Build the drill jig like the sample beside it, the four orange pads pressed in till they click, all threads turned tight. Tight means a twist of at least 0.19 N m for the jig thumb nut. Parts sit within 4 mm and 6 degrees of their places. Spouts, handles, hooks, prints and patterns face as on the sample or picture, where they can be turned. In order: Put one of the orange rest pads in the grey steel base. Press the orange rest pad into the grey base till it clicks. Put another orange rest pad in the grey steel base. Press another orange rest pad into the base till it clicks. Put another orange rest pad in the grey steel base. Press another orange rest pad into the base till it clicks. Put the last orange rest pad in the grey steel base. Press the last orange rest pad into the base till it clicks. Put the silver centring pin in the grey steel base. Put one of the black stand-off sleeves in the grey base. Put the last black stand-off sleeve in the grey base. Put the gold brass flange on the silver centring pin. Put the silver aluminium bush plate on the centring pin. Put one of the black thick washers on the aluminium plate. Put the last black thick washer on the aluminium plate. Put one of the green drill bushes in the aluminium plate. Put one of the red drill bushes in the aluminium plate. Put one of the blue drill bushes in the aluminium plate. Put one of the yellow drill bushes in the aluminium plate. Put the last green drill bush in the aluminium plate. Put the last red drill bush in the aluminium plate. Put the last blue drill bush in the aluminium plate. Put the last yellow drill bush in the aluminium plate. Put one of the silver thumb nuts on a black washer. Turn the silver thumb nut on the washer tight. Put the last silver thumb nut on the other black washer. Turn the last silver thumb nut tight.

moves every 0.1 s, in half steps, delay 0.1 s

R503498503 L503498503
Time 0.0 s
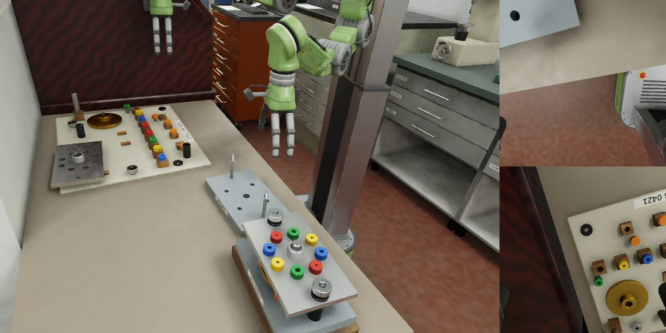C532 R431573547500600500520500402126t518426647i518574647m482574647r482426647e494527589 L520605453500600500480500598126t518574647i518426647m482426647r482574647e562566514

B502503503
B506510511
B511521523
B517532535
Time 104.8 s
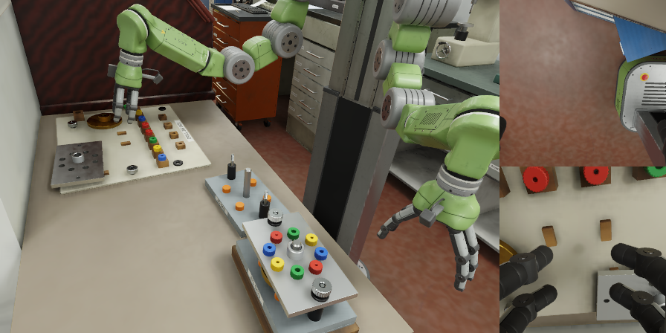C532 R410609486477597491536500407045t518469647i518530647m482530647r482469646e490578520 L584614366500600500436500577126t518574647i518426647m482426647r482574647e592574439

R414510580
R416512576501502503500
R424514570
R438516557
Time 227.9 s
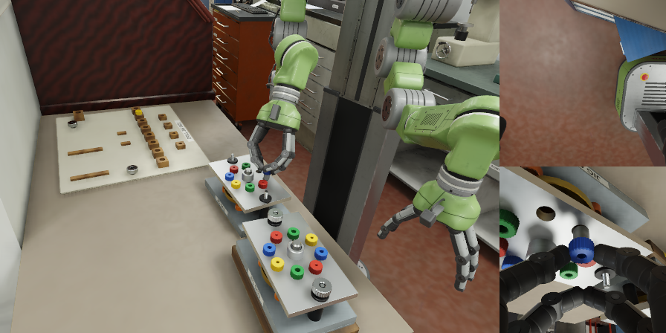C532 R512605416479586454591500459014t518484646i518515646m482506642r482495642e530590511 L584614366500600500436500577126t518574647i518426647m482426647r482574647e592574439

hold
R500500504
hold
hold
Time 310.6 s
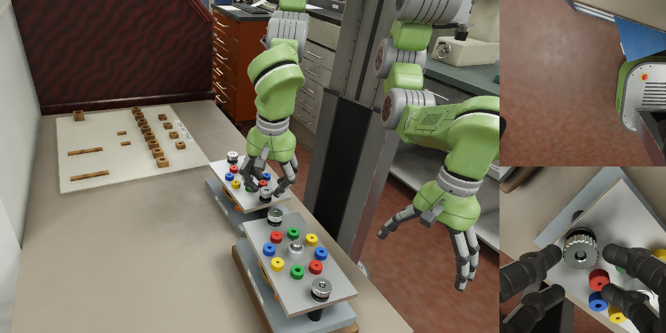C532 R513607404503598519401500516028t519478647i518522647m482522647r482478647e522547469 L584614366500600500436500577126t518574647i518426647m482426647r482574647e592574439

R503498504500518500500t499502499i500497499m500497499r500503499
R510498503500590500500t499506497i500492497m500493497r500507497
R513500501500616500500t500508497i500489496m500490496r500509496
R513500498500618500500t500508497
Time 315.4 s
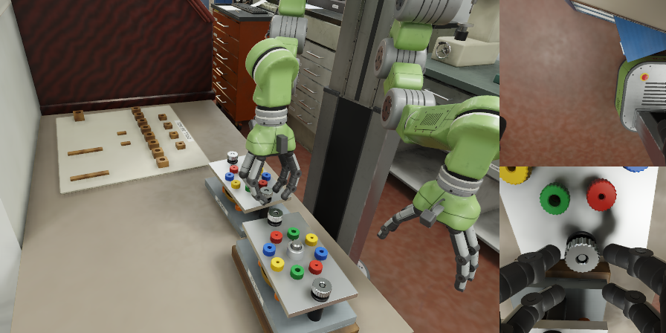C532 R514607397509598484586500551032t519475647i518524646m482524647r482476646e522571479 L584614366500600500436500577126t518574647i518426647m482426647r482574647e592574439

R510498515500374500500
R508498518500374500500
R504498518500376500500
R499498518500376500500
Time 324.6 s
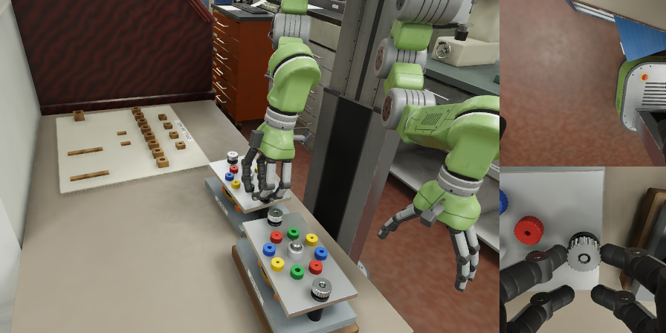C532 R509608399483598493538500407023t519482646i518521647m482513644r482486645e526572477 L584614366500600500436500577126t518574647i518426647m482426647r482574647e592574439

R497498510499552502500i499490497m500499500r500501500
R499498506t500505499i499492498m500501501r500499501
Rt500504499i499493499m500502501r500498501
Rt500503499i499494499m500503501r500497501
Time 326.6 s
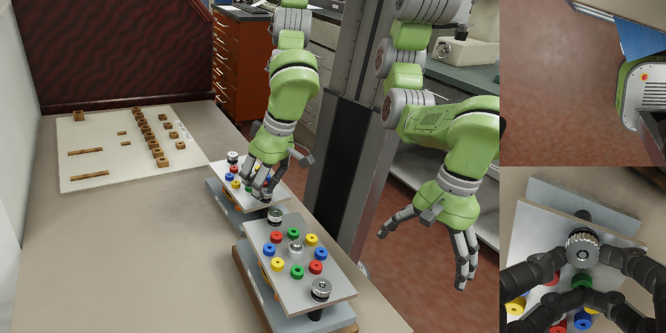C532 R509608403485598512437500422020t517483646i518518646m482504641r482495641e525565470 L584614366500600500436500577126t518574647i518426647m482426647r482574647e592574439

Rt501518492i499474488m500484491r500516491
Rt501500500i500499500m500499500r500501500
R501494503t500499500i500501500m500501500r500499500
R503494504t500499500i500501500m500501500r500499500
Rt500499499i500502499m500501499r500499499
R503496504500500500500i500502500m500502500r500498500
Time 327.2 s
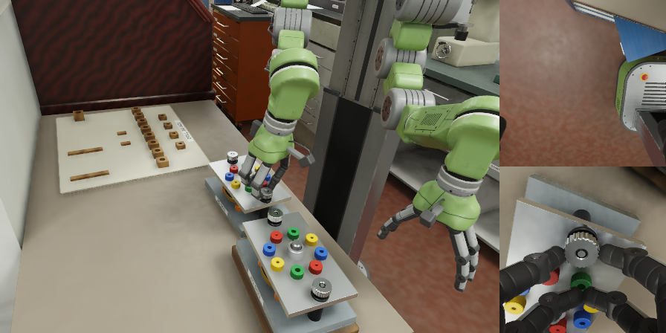C532 R509607403485598512437500423025t517479647i518520646m482507642r482493642e525565470 L584614366500600500436500577126t518574647i518426647m482426647r482574647e592574439

Rt501495499i500506500m500511502r500489502
Rt501495500m500514504r500487504
R500490504t501497501i500503501m500514504r500487504
R500474504i500500501m500509503r500491503
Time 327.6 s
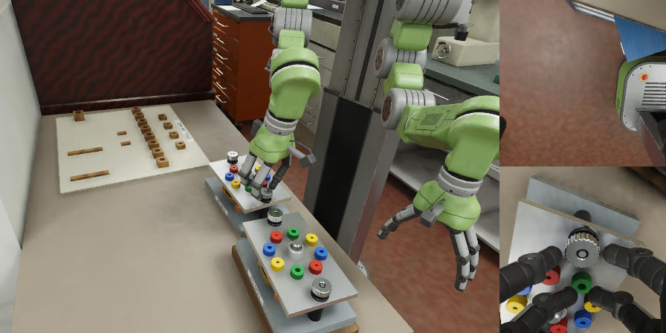C532 R509607403485598512437500423033t518475646i518525646m482514643r482485644e526564470 L584614366500600500436500577126t518574647i518426647m482426647r482574647e592574439

R502456505t500495501i500504501m500511502r500489502
R506440510t500489500i500510500m500514501r500486501
R512434516498500499500t500484500i500516500m500518501r500482501
R517434523497500496500t500487500i500514500m500515500r500485500
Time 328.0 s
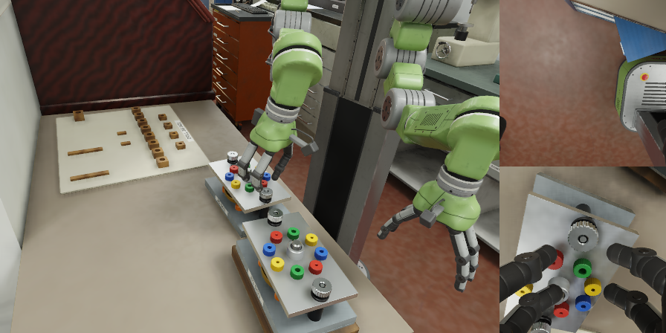C532 R509600403485598512437500423042t518470647i518529647m482528646r482472647e526559470 L584614366500600500436500577126t518574647i518426647m482426647r482574647e592574439

R518438524496500495500
R518440524496500495500
R516448520497500496500m500502500
R512460516
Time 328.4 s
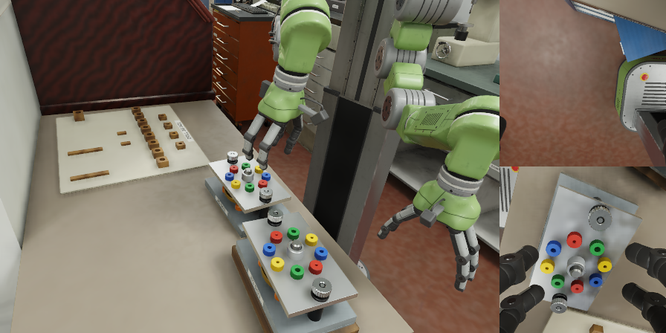C532 R513587407488599509437500422068t518458647i518542647m482542647r482458647e527548475 L584614366500600500436500577126t518574647i518426647m482426647r482574647e592574439

R508476511
hold
hold
R501498503498500499500
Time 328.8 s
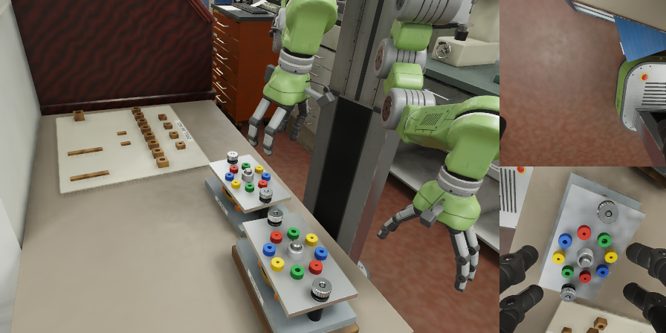C532 R515582409489599509437500422069t518458647i518542647m482543647r482457647e527542478 L584614366500600500436500577126t518574647i518426647m482426647r482574647e592574439

hold
hold
hold
hold
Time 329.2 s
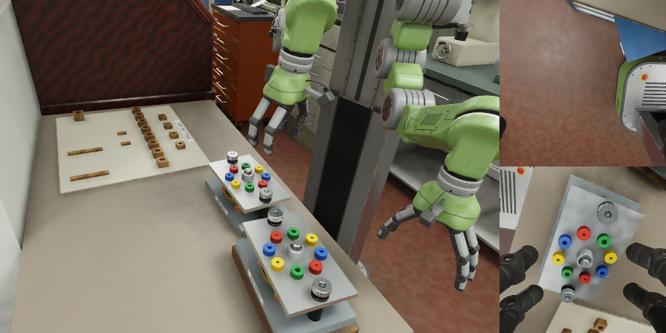C532 R515582409489599509437500422069t518458647i518542647m482543647r482457647e527542478 L584614366500600500436500577126t518574647i518426647m482426647r482574647e592574439

hold
hold
hold
hold
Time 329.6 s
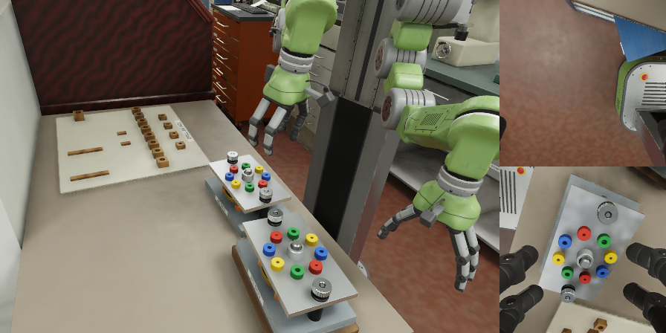C532 R515582409489599509437500422069t518458647i518542647m482543647r482457647e527542478 L584614366500600500436500577126t518574647i518426647m482426647r482574647e592574439

hold
hold
hold
hold
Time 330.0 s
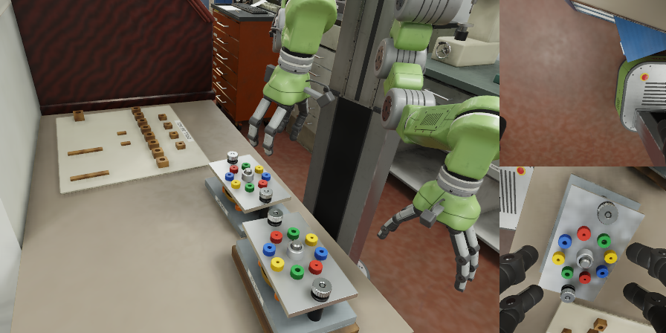C532 R515582409489599509437500422069t518458647i518542647m482543647r482457647e527542478 L584614366500600500436500577126t518574647i518426647m482426647r482574647e592574439

done
